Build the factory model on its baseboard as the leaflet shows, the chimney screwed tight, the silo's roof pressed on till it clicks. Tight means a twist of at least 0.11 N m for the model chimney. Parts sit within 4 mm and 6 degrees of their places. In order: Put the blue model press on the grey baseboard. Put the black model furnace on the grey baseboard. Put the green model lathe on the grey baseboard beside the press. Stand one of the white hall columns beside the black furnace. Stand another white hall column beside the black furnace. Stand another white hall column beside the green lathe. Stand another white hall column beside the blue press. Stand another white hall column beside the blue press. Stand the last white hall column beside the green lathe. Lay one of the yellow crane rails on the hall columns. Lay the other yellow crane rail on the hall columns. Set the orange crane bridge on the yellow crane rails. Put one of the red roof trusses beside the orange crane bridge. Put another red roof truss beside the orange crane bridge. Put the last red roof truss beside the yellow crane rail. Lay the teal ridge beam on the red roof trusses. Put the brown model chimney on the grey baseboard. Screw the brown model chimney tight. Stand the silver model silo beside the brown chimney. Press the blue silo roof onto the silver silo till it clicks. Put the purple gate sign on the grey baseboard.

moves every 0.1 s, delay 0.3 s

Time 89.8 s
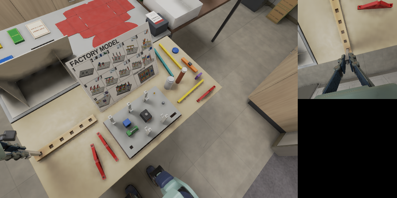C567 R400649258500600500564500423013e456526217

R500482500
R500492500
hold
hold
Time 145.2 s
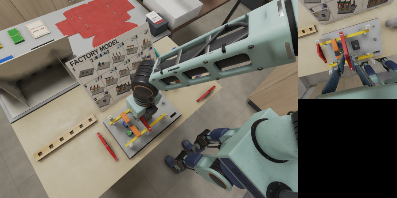C567 R509640292499600500578501563024e568507276

R453502464
R456508466
R459516468
R464527471
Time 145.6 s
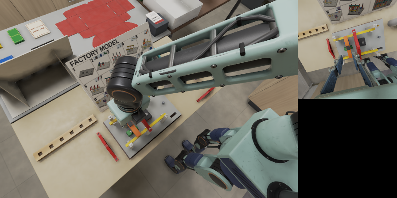C567 R496629282500600500577500563036e566507271

R471536477500499501500
R480542485
R488547491
R494548496
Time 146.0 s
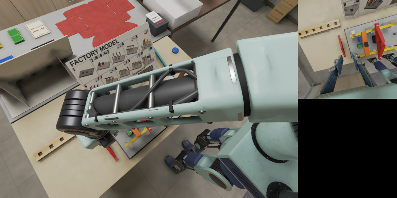C567 R479635268501600500577499564036e553520265

R498547499
R499540500
R500531501
R500519500
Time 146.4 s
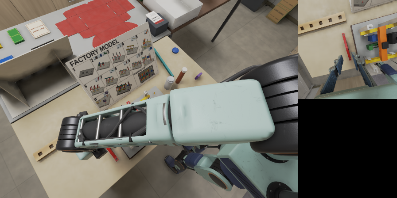C567 R472655263501600501577499564036e543534262

R500507500
hold
hold
hold
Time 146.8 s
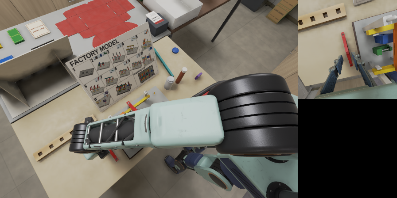C567 R472669263500600500577500564036e539542263

hold
R502510501
R503519501500501500500
R502523501
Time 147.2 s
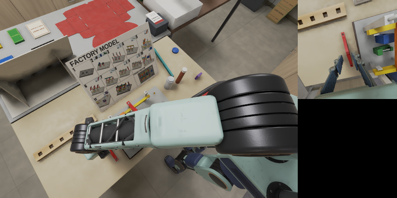C567 R472669263500600500577500564036e539542263

R500521500
R500513500
R500504500
hold
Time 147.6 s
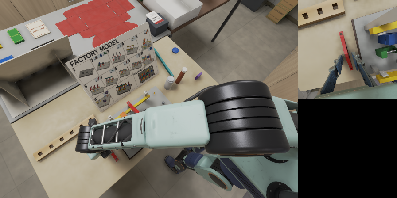C567 R473676264500600500577500564036e537546263

R500500500500500500464
R500500500
hold
hold
hold
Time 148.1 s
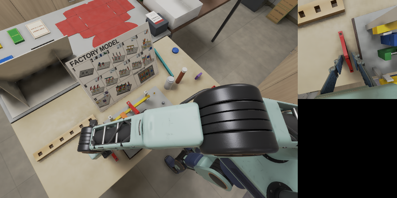C567 R473679264500600500577500564036e536548263

hold
hold
hold
R500499500
